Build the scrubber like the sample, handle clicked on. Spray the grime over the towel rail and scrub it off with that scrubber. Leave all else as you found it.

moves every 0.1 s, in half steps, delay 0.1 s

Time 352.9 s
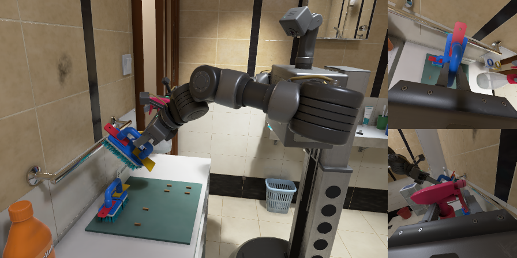C519 R462557470465506406406500535054e515565591 L458566417429560536525474593017e558527356

R513430407500470500500 L442414433491488557500
R513430409500470500500 L436422433493486556500
R514432413500470500500 L431434435493484554500e500518498
R512436419500472500500 L431446441493484550500e484512505
R510444429498476500500 L444460457494486538500
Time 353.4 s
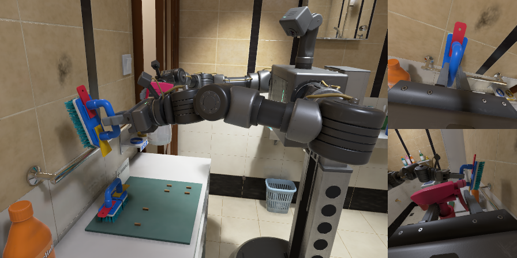C519 R465540447493506400400501507054e511547566 L442545400405520523522492597017e564533353

R509452441500480500500 L461472472495490528500
R506464456500486500500 L479484489497496516500
R504472470500490502500 L492492498
R503486484 L500496502500500502500
R502492496
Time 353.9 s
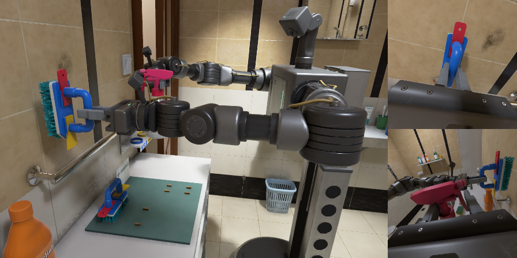C519 R467529433509506401400500491054e516532542 L433539392401500516516500599017e560535355

hold
hold
R500500502
hold
hold
